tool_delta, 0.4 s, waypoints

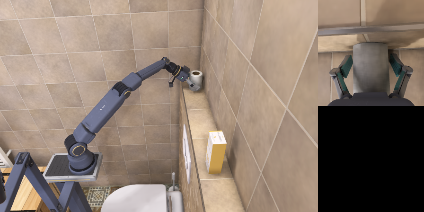R 189 629 1041, 81 59 -3, 4 0 100, 87. Camera 657, -3 60 80, 100 5 0

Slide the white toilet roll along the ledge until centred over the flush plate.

R500364499
